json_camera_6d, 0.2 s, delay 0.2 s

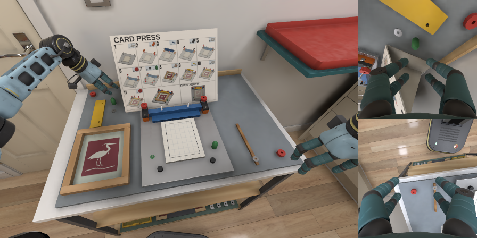R 348 111 406, 0 64 76, -100 3 -3, 70, tips 19 -43 131, 19 43 131, -19 43 131, -19 -43 131. L -295 -139 682, 36 36 86, -64 -57 51, 34, tips 18 25 131, 19 -25 131, -19 -25 131, -19 25 131. Base. Head 5 50. Camera 535, 0 -64 -77
{"right": {"position": [0.348, 0.111, 0.406], "rotation": [0.038, 0.765, -0.644, -0.999, 0.026, -0.028], "gripper": 0.070, "thumb": [0.019, -0.043, 0.131], "index": [0.019, 0.043, 0.131], "middle": [-0.019, 0.043, 0.131], "ring": [-0.019, -0.043, 0.131]}, "left": {"position": [-0.295, -0.139, 0.682], "rotation": [-0.676, 0.737, -0.023, -0.642, -0.573, 0.509], "gripper": 0.034, "thumb": [0.018, 0.025, 0.131], "index": [0.019, -0.025, 0.131], "middle": [-0.019, -0.025, 0.131], "ring": [-0.019, 0.025, 0.131]}, "base": [0.000, 0.000, 0.000], "head": [0.090, 0.872]}

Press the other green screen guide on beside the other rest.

{"right": {"position": [0.349, 0.111, 0.406], "rotation": [0.038, 0.764, -0.644, -0.999, 0.025, -0.029], "gripper": 0.070, "thumb": [0.019, -0.043, 0.131], "index": [0.019, 0.043, 0.131], "middle": [-0.019, 0.043, 0.131], "ring": [-0.019, -0.043, 0.131]}, "left": {"position": [-0.293, -0.137, 0.685], "rotation": [-0.677, 0.736, -0.024, -0.641, -0.573, 0.510], "gripper": 0.034, "thumb": [0.018, 0.025, 0.131], "index": [0.019, -0.025, 0.131], "middle": [-0.019, -0.025, 0.131], "ring": [-0.019, 0.025, 0.131]}, "base": [0.000, 0.000, 0.000], "head": [0.090, 0.872]}
